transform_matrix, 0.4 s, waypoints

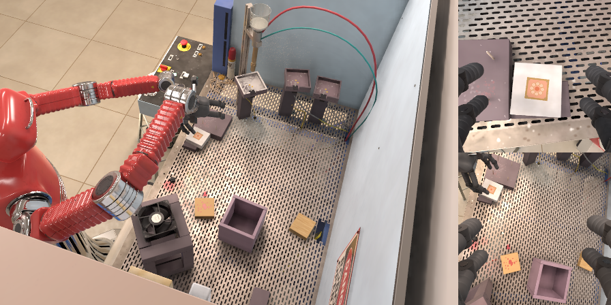R 641 -92 539, 48 31 -82, 80 -54 26, 100, tips 18 -58 146, 18 58 146, -18 58 146, -18 -59 147. L 720 171 136, 36 -46 -81, -79 -61 0, 97, tips 18 56 147, 18 -57 147, -18 -57 147, -18 57 147. Camera 236 -958 1699, 29 49 -82, 90 -44 5
right matrix: 0.365 0.796 0.482 0.641 0.780 -0.544 0.309 -0.092 0.509 0.263 -0.819 0.539; gripper: 0.100; thumb: 0.018 -0.058 0.146; index: 0.018 0.058 0.146; middle: -0.018 0.058 0.146; ring: -0.018 -0.059 0.147
left matrix: 0.497 -0.789 0.361 0.720 -0.639 -0.614 -0.463 0.171 0.587 0.000 -0.809 0.136; gripper: 0.097; thumb: 0.018 0.056 0.147; index: 0.018 -0.057 0.147; middle: -0.018 -0.057 0.147; ring: -0.018 0.057 0.147

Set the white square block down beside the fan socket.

right matrix: 0.362 0.858 0.365 0.624 0.781 -0.492 0.384 -0.128 0.509 0.146 -0.848 0.398
left matrix: 0.497 -0.789 0.361 0.720 -0.639 -0.614 -0.463 0.171 0.587 -0.001 -0.809 0.136; thumb: 0.018 0.056 0.146; index: 0.018 -0.056 0.146; middle: -0.018 -0.056 0.146; ring: -0.018 0.056 0.146
